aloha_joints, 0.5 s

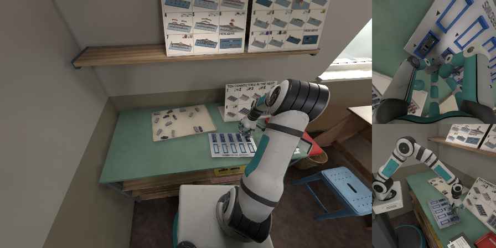R joints 24 36 100 0 44 -103, 561 -227 66, 0 1 -100, 20 98 0, 18, tips 0 -19 148, 25 -8 108, 7 13 147, -8 13 146, -25 -9 108. Torso joints 652. Base. Camera 20 186 794, 64 1 -77, 1 -100 0
[0.428, 0.631, 1.739, 0.005, 0.776, -1.805, 0.11, 0.000, -0.019, 0.148, 0.025, -0.008, 0.108, 0.007, 0.013, 0.147, -0.008, 0.013, 0.146, -0.025, -0.009, 0.108, 0.652, 0.000, 0.000, 0.000]

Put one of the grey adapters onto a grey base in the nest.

[0.488, 0.649, 1.726, -0.006, 0.770, -2.096, 0.01, 0.000, -0.009, 0.142, 0.025, -0.008, 0.108, 0.005, 0.006, 0.144, -0.007, 0.006, 0.142, -0.026, -0.008, 0.109, 0.652, 0.000, 0.000, 0.000]
